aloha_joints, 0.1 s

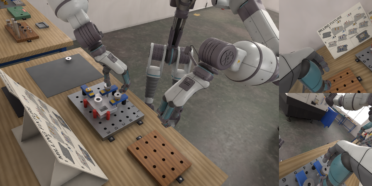R joints -33 111 7 127 122 -21 -58, 420 -299 134, 1 1 -100, 31 95 2, 45, tips 21 26 153, 34 91 154, 9 91 155. L joints 69 25 -61 103 53 -74 22, 666 -84 226, 0 0 -100, -71 71 0, 28, tips 22 -34 153, 34 -82 155, 9 -82 154. Torso joints 563. Camera 1188 -231 755, -76 4 -64, -4 99 12
[1.196, 0.443, -1.072, 1.801, 0.922, -1.299, 0.375, 0.23, 0.022, -0.034, 0.153, 0.034, -0.082, 0.155, 0.009, -0.082, 0.154, -0.572, 1.933, 0.118, 2.216, 2.125, -0.368, -1.009, 0.38, 0.021, 0.026, 0.153, 0.034, 0.091, 0.154, 0.009, 0.091, 0.155, 0.563]

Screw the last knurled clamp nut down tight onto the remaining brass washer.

[1.200, 0.443, -1.070, 1.802, 0.922, -1.300, 0.374, 0.23, 0.022, -0.034, 0.153, 0.034, -0.082, 0.155, 0.009, -0.082, 0.154, -0.395, 1.862, -0.031, 2.233, 2.115, -0.451, -1.063, 0.38, 0.022, 0.025, 0.153, 0.033, 0.091, 0.154, 0.009, 0.091, 0.154, 0.562]
